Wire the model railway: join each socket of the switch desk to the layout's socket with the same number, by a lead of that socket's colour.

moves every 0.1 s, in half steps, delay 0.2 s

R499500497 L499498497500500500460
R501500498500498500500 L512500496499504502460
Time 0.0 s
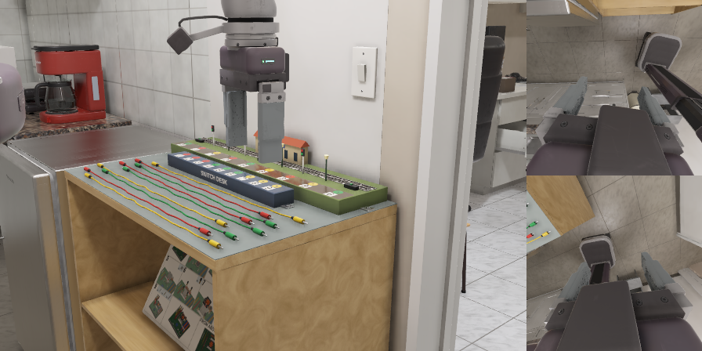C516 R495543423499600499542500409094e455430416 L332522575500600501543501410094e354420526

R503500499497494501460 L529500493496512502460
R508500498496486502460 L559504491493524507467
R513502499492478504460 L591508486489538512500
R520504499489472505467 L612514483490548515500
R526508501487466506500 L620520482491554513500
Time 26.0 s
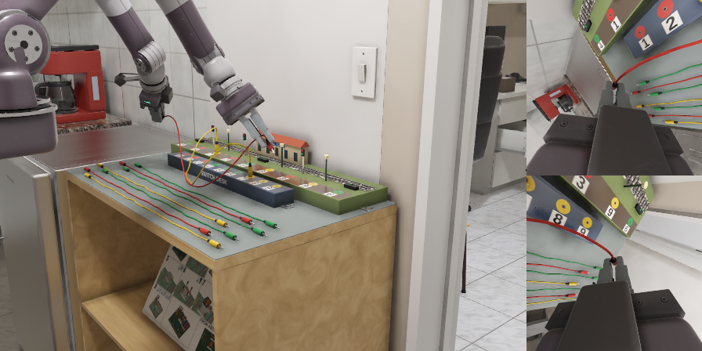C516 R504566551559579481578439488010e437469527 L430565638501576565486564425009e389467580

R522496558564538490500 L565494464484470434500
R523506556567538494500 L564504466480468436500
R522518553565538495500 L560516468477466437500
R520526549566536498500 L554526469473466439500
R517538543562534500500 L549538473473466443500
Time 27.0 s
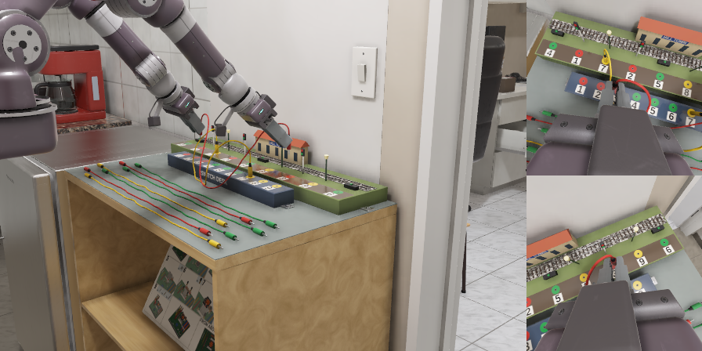C516 R515577577566571522534497406010e439494526 L458575623544573553574504433009e385488573

R498526499 L499526497499500497500
R497510498
L497500498e506500502
Le508498503
hold
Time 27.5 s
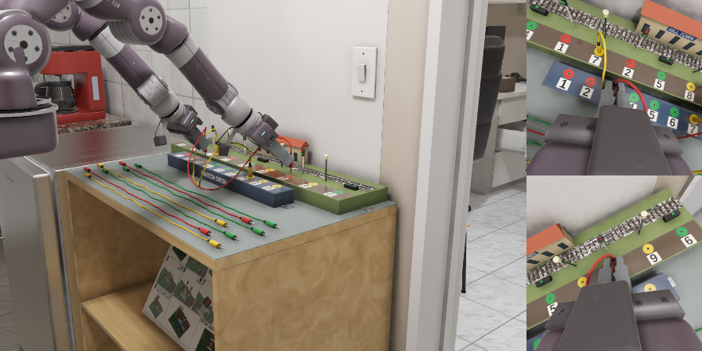C516 R515585578567571523533500406010e439500526 L460583622546572552575499434009e386494574

hold
hold
hold
hold
hold
R497502501 L498502499
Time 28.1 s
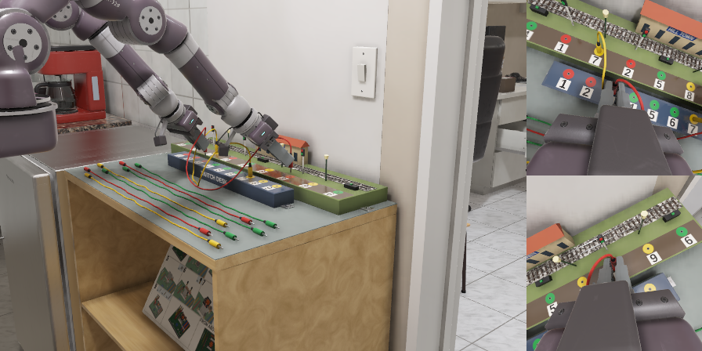C516 R515585578567571523533500406010e439500526 L460583622546572552575500434009e386494574

R496506502 L499506497
R498508503 L499510497
R499508502 L499510497
R497508501 L499510497
R497508498 L498508499
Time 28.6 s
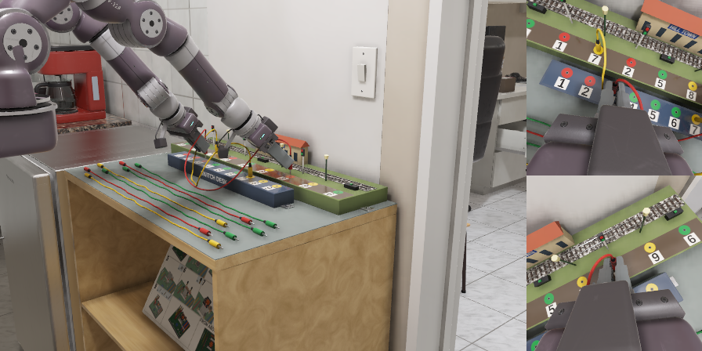C516 R515587579567571523533499406010e439502527 L460585622546572552575500434009e386496574

R498506499 L498506499
R498504499 L497506498
hold
L498500499
R498502499
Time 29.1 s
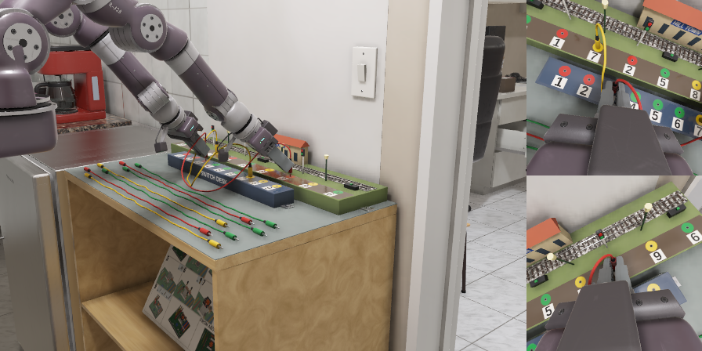C516 R515589579567571523533499406010e439504527 L460587621546572552575500434009e386498574

hold
L498500499
R497508498 L498508499
R497514498 L498514499499500502500
R497520498501500503500 L498520499
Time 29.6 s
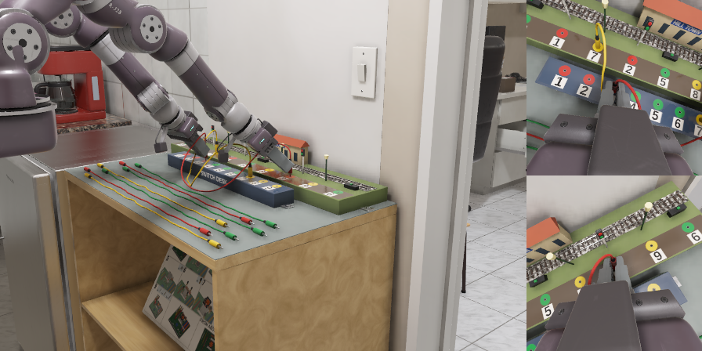C516 R515590579567571523533499406010e439504527 L460588621546572552575500434009e386498574

R497522498 L496520499498500503500
R497524498499498504500 L496522499
R498522496 L496524499
R498520496497500505500 L496518499496500502500
hold
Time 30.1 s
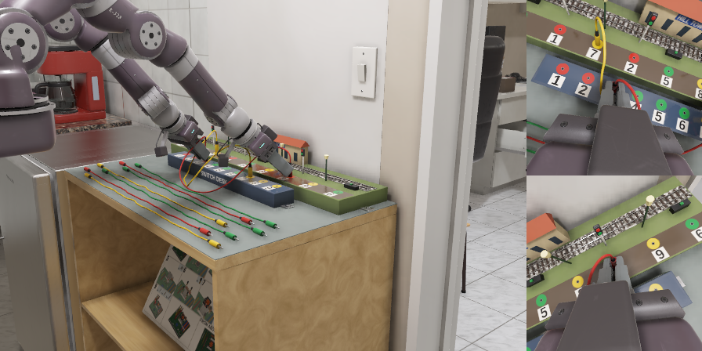C516 R515592579567570524533500406010e440507527 L460590621546571552575500434009e387501574

hold
hold
R497514498498500503500 L497514498498500503500
R497508498499500502500 L498508499499500502500
R497502498 L498502499
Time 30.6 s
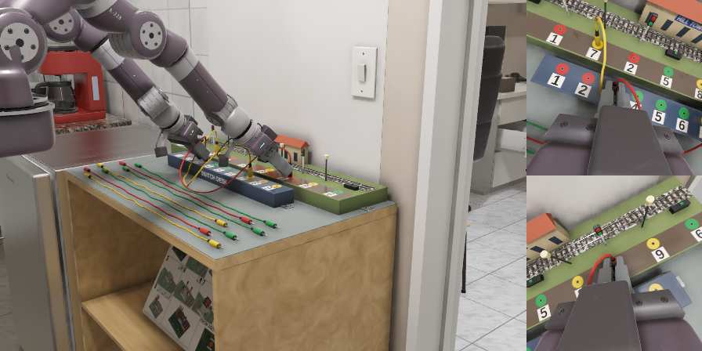C516 R515592579567570523533500406010e440507527 L460590622547571552575499434009e387501574

R497498498499500502511 L498498499499500502512
L498496499
R497496498
R498494499
R497494498 L497494498
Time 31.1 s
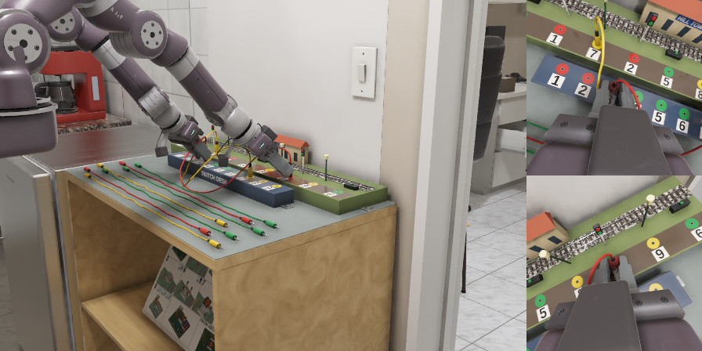C516 R515592579567571523533500406021e439506527 L460590622546572552575500434021e387500574

R490484493 L490484493
R480466487498498499500 L483468489501502503500
R467442473492494497500 L469446482504508508500
R459430461481488497500 L456430480512512515500
R459434453466478494500 L450434486520520528500
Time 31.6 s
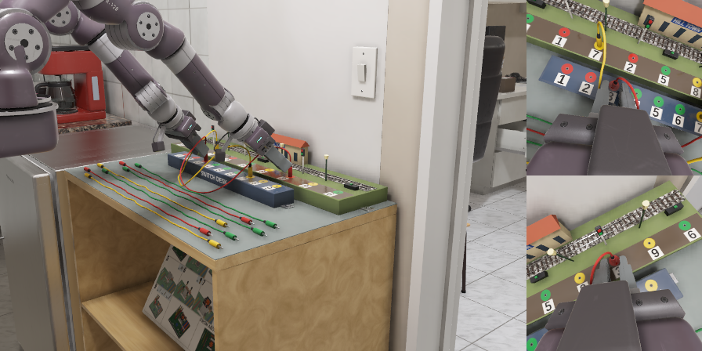C516 R512585576567571523535497406021e436499524 L457584620546572552573502432021e384493572

R466448451451470494500 L451448494525528538500
R475462447442468493500 L454462501528532545500
R479470445438468495500 L455470506529534550500
R480476443437468497500 L453476509527532554500
R479480441438468500500 L452480511524530557500
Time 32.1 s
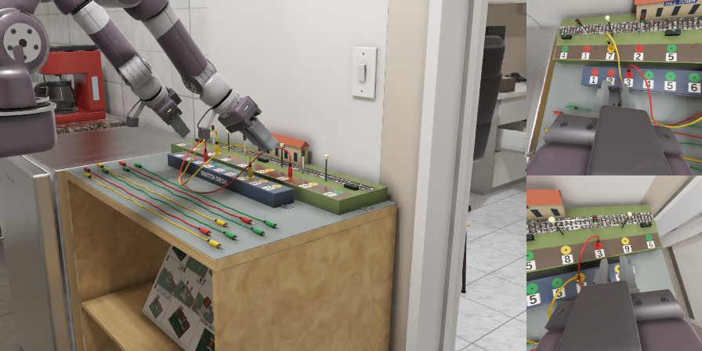C516 R503572563567574509555459427021e432480522 L445571618535573558548539421021e380477570

R482484440438468502500 L451486513521530559500
R485490440438468507500 L451490516518530563500
R487498441437470511500 L455496518514528562500
R488502442438472514500 L456504519508526563500
R490508443438472517500 L458510520504524563500
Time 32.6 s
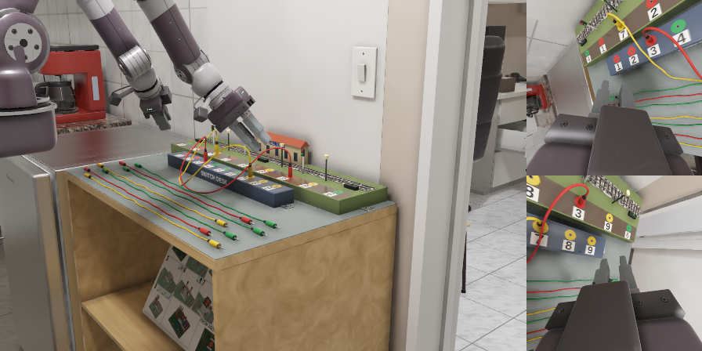C516 R499569548564576488572435477021e433472523 L433567622513575565497566425021e386469571

R492514444439472519500 L461512519500524562500
R494520448438472524500 L462518521494524563500
R497524450441474528500 L467524521490524563500
R499528454443474532500 L470530521485522562500
R502534458446474534500 L471534522480522559500
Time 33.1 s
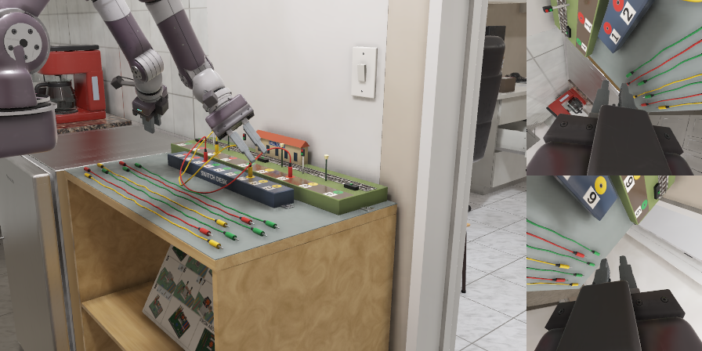C516 R498573535556574462583453530021e438474527 L423572628484576563447547430021e395472577

R502542461451476534500 L474542521476522554500
R503548463457480532500 L477548521478520548500
R505554467470484523500 L478554519484514535500
R506554473483490515500 L482556517489508519500
R503544481491496506500 L485546512494504508500
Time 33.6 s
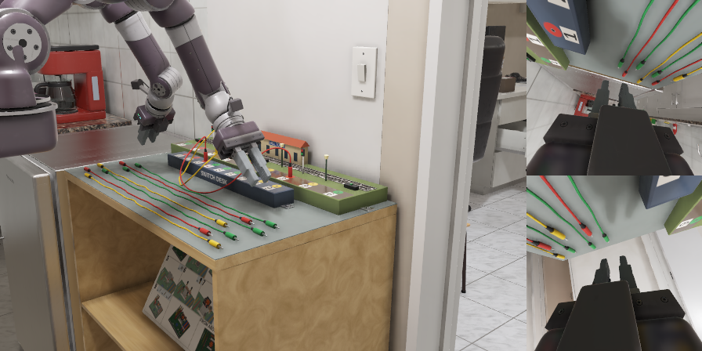C516 R499585525544569443582495557021e446487532 L417584634460573554423504437021e403486585

R501530488 L489530505
R498514492 L494514501
hold
R498498499
hold
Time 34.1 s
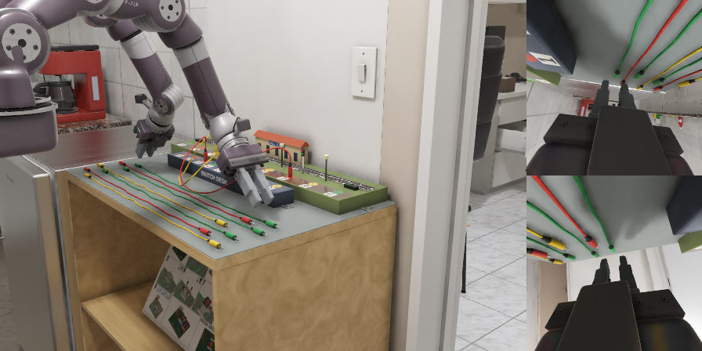C516 R500592522543568441581500559021e448494532 L415592636458573553421500438021e404492587

hold
hold
R504506493500498500500 L494506506503500502500
R510514485500496500500 L487516513505500503500
R514524478498494499500 L481526518507500504500e507530514
R517530475497494498500 L478530522508500506500
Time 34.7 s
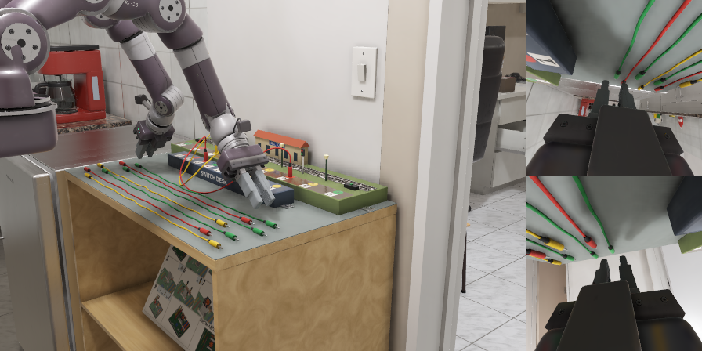C516 R501594521544568441580500560021e449495531 L414593637457572555421500438021e405495588

R512528479 L483530518
R506522487 L492522509
R502514494 L493514503
R499508497 L496508499
L498502499
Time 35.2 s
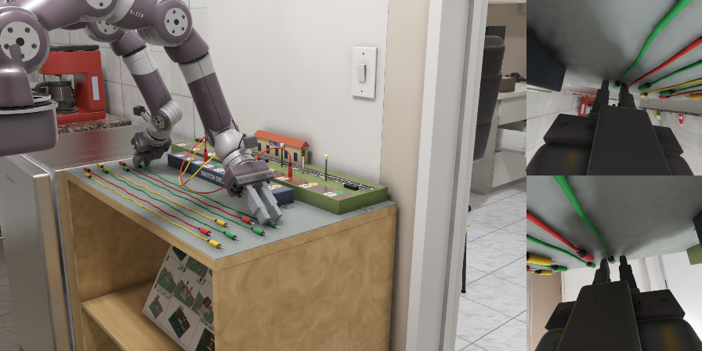C516 R504601516546567441579501562021e452501529 L411600641455569557421500438021e405502590

hold
hold
R498502499502500501479 L498502499500500500479
hold
hold
hold
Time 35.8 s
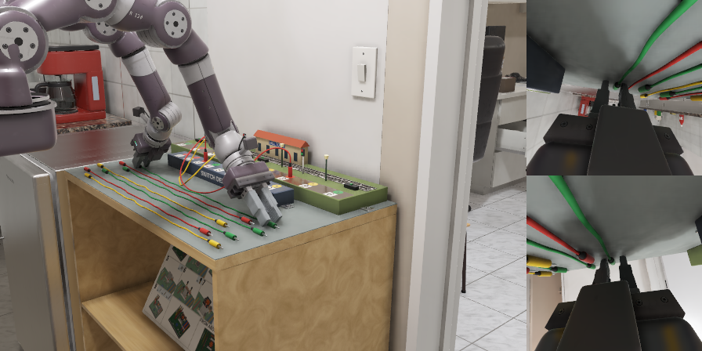C516 R504601516546567441579500562010e452502529 L411600641455568558421501438010e406502590

R499494502501500498500 L498494496
R497476505 L502482494
R498448511509504494500 L511456488502498494500
R497418515521514487500 L520430477506494484500
R501408517530524479500 L527418467510488471500
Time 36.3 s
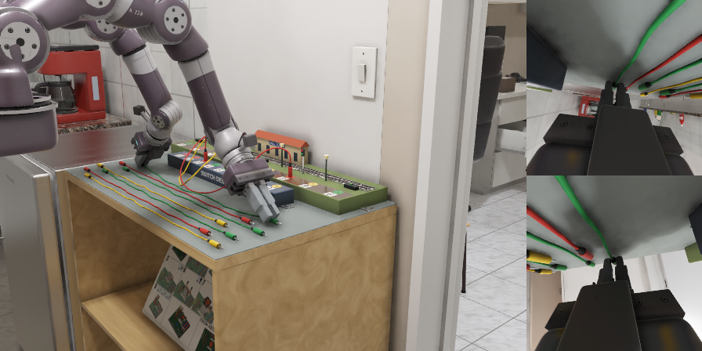C516 R504596518547568443579497561009e450496529 L413596640456569558422502438010e405498589

R508410520542532473500 L538414461514484457500
R516422520547536469500 L549418456515482448500
R522432522549540470500 L557424454513480441500
R527444525549540473500 L565434452509480439500
R531450525548542474500 L573442448506482437500
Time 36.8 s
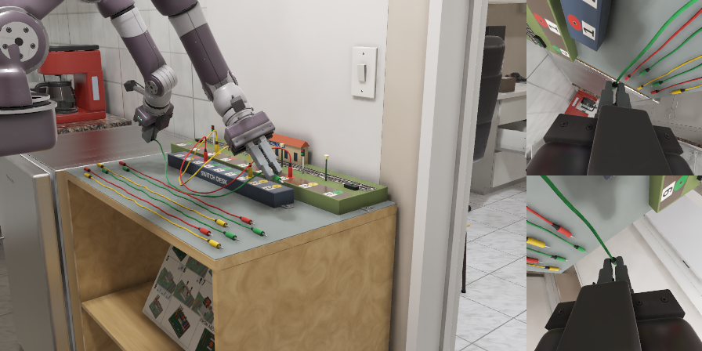C516 R507575523550575456587460529009e446476523 L424575630477575561439538431010e400475579

R534458525550542476500 L577452446500482438500
R537462527550542476500 L583458444494482436500
R539470528549540477500 L585468444489480437500
R541478529550542478500 L588476443485480440500
R543486529552542479500 L587486445481478442500
